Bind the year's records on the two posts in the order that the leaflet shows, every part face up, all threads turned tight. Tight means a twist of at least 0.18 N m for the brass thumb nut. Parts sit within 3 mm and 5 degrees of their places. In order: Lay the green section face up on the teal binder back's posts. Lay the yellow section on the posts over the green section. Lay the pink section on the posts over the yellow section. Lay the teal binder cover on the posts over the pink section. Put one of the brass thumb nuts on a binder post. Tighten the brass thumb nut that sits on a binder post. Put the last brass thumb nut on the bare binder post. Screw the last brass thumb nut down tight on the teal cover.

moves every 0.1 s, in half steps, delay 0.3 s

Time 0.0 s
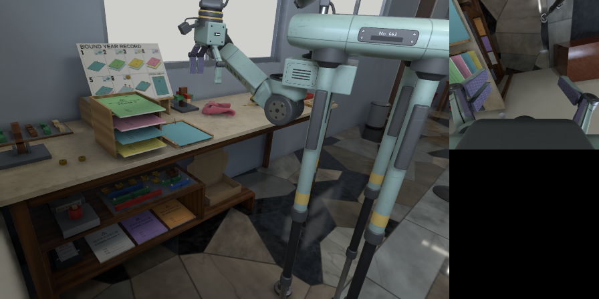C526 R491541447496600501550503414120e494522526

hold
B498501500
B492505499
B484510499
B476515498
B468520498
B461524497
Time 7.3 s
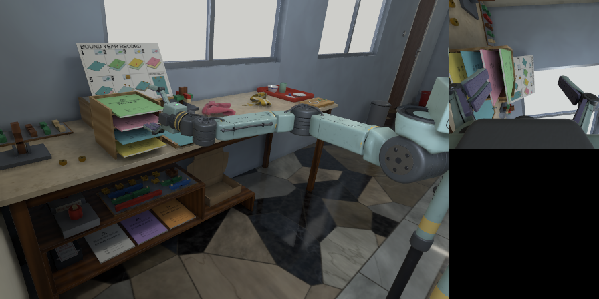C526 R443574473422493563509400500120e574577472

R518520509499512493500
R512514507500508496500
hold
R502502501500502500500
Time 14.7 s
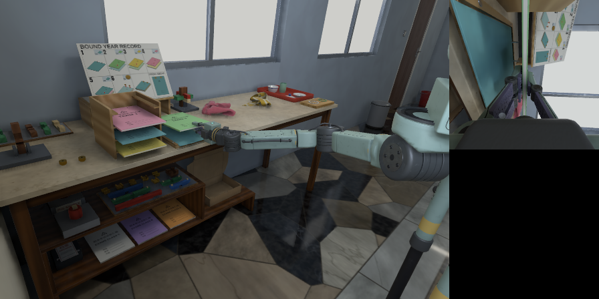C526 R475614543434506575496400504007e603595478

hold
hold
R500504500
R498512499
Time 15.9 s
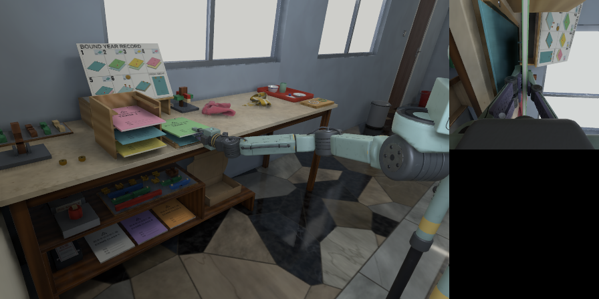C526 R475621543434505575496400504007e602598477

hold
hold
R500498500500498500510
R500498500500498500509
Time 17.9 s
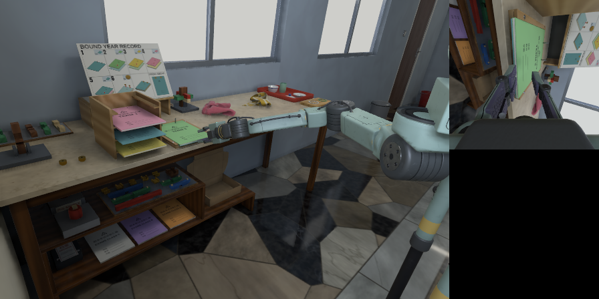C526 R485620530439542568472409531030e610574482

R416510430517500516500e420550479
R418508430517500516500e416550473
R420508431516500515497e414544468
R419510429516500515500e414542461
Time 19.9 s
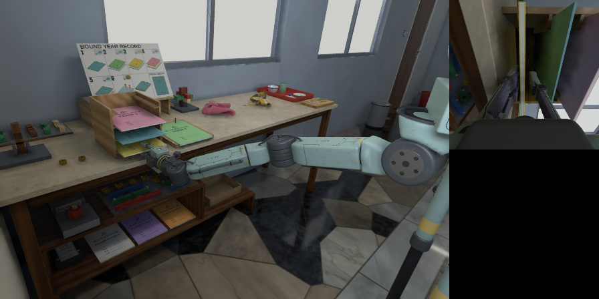C526 R428625501434500575500400500019e555597453

hold
hold
hold
hold
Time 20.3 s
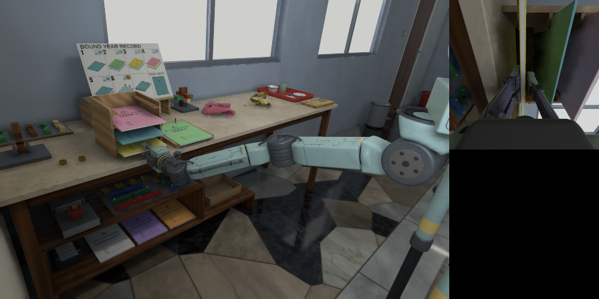C526 R429625502434500575500400500007e555597453

hold
R501496498
R505484493502500501500
R515470484503500503500
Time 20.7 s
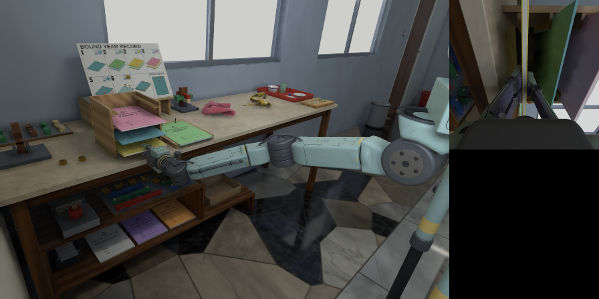C526 R429625502434500575500400500007e555597453

R535472462e537490536
R554484440e547496543
R567492424e551504540
R571496419e549510533
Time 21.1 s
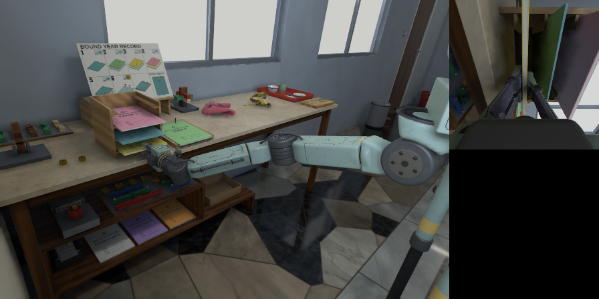C526 R430622500434500575500400500006e557596455

R572498417e543512526
R574498418e537514519
R574498418e533514515
R572498417e530514512
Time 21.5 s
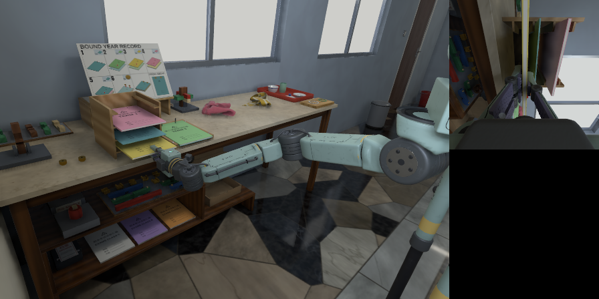C526 R443620485434499575500400500006e567596463

R567500424e521516506
R564498433e519514506
R562498458e524508510
R563498482
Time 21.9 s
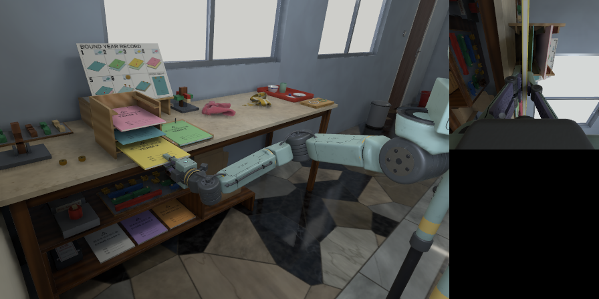C526 R458620468434499575500400500006e574598467

R562498516
R563500541
R572500561e583482535
R578498570e594476535
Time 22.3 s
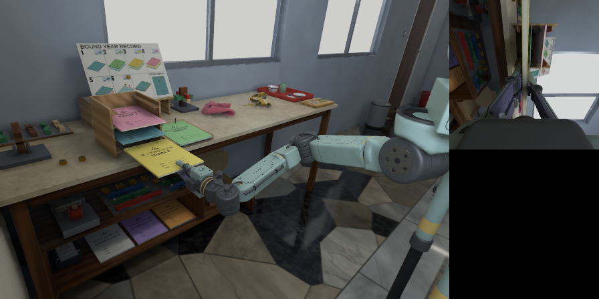C526 R472620459434499575501400499006e580600469

R581498573e599468533
R582498574
R580498575
R578496579e597466511
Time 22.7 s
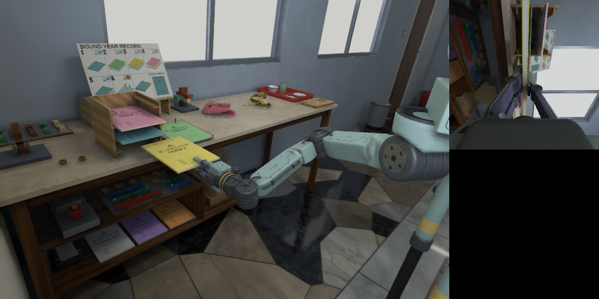C526 R486620470433499574501400499007e597597476

R562490587e585456508
R540486594500500500500e568456503
R507478600498502499500e535460503
R478472597498502499500e502462505
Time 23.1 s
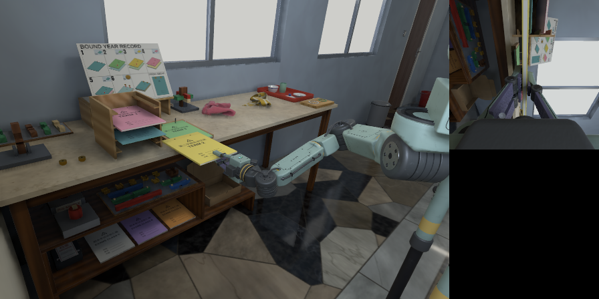C526 R503620486433499575501400499007e619590481

R454468594499502497500e475462507
R439466583497500497500
R429466579497500497500
R427470579e443484503
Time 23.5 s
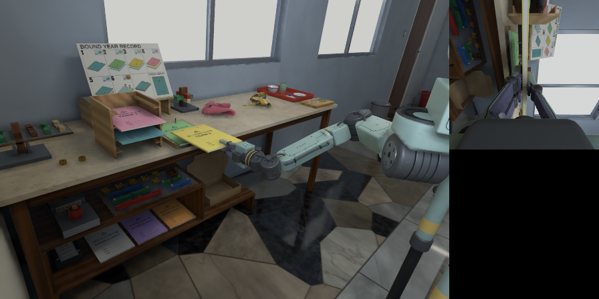C526 R506616506434501575500400501007e627580482

R428480577500502500500e435492500
R428486577e428496497
R430492573500500500500
R437498565
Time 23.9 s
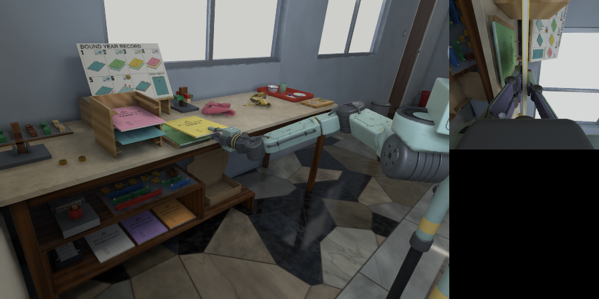C526 R493610524434505575496400504007e618574483

R456508545
R474516526
R488520508
R496518500
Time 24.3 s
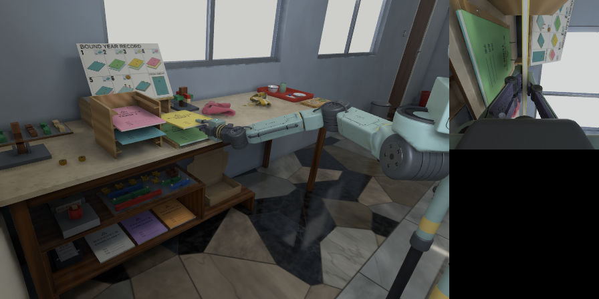C526 R478608539434506575496400505007e604574482

R498514499
R500510500
hold
hold
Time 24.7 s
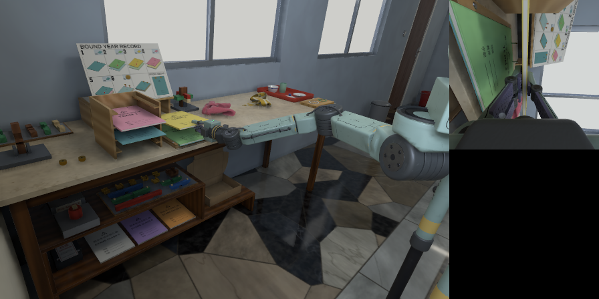C526 R475612543434506575496400504007e599578481

R500498500501500503500
hold
R500498500
hold
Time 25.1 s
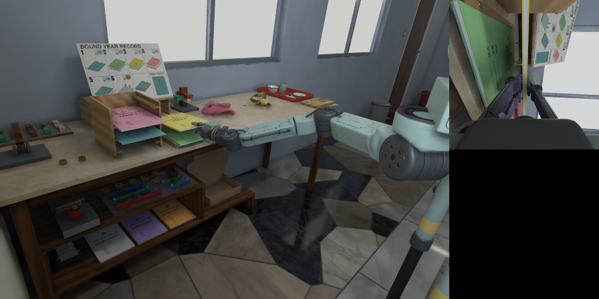C526 R475613543434506575496400505007e599579481

R502504501
R502512501
R502518501
R500518500
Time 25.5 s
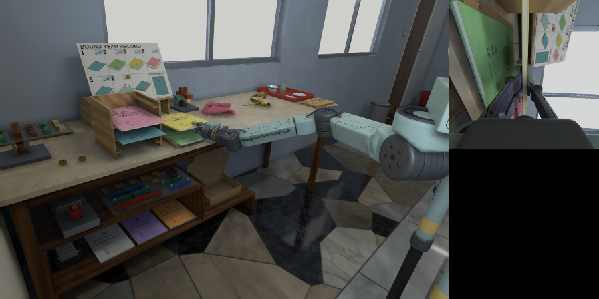C526 R475613543434506575496400505007e599579481

R500520500e494510498
R500522500
R500524500
R501522498
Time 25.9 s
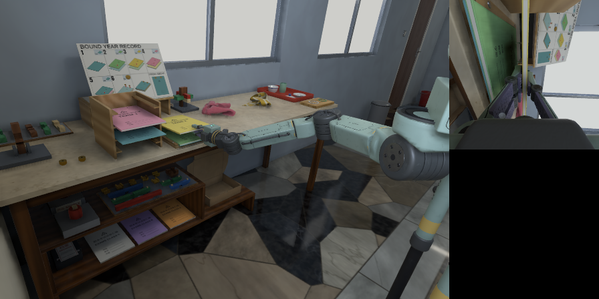C526 R475617543434506575496400505007e599582480

R501514498
hold
hold
hold
